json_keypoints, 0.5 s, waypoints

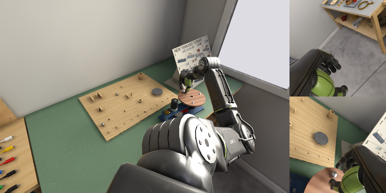R 60 -730 130, -1 -1 -100, 65 -76 0, 16, tips 15 26 124, 15 70 126, 6 44 74, -10 40 66, -21 39 59. L 221 532 284, 1 1 -100, -71 -71 -1, 41, tips 15 -19 124, 21 -75 125, 4 -75 125, -13 -75 121, -28 -76 109. Base. Head -70 40. Camera 47 -80 595, 26 -72 -64, -94 -34 0
{"right": {"points": [61.0, -728.5, 249.9, 47.8, -715.7, 129.9, 71.6, -743.3, 129.9], "thumb": [15.2, 25.6, 124.1], "index": [15.0, 70.2, 125.6], "middle": [6.1, 43.8, 74.1], "ring": [-9.8, 40.0, 65.7], "little": [-21.2, 39.0, 59.4]}, "left": {"points": [220.3, 531.7, 404.3, 199.6, 510.9, 284.0, 242.4, 553.7, 284.5], "thumb": [15.2, -19.1, 124.1], "index": [20.8, -74.6, 125.2], "middle": [3.9, -74.7, 124.7], "ring": [-12.7, -74.8, 121.4], "little": [-28.0, -76.5, 109.0]}, "base": [0.0, 0.0, 0.000], "head": [-1.220, 0.698]}

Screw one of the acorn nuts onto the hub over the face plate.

{"right": {"points": [60.8, -729.5, 241.7, 46.6, -718.0, 121.7, 73.0, -743.2, 121.7], "thumb": [15.2, 25.7, 124.1], "index": [15.1, 70.1, 125.9], "middle": [5.7, 43.9, 74.2], "ring": [-9.9, 40.7, 65.0], "little": [-21.0, 39.0, 59.4]}, "left": {"points": [220.4, 531.9, 404.3, 199.7, 511.1, 284.0, 242.4, 553.8, 284.5], "thumb": [15.2, -19.2, 124.1], "index": [21.1, -74.8, 125.0], "ring": [-12.5, -74.6, 121.1], "little": [-27.9, -76.5, 109.0]}}
